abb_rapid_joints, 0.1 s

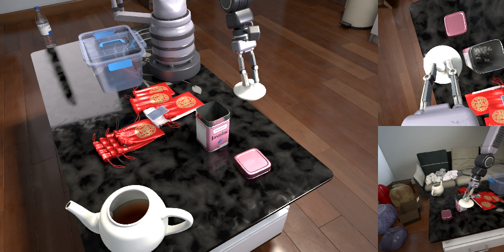R joints -49 36 123 -4 -2 7, 292 336 613, 26 30 -92, 72 -69 -2, 18. Camera 944 410 1026, -70 -27 -67, -32 95 -5
MoveAbsJ [-49.0,35.7,122.7,-3.8,-1.9,6.8], vmax, fine, tool0;
g_MoveTo 18.3;

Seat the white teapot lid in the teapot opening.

MoveAbsJ [-43.6,33.6,117.8,-7.5,5.2,11.0], vmax, fine, tool0;
g_MoveTo 8.3;
